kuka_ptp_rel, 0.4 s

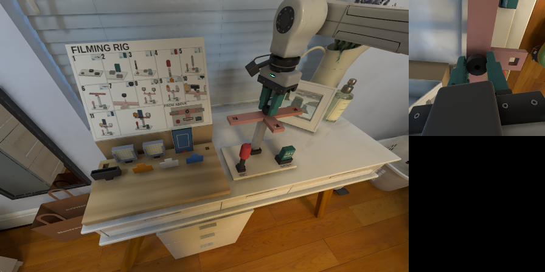R joints 29 101 -97 57 -77 90 -95, 945 31 977, 0 0 -100, -84 -54 0, 30. Torso joints 329. Base. Head 4 44. Camera 524 200 1254, 71 5 -70, 7 -100 0

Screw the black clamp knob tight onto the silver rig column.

PTP_REL {A1 -0.08, A2 0.96, A3 -2.00, A4 0.00, A5 2.06, A6 -0.98, A7 46.64}
GRIP(18.3)
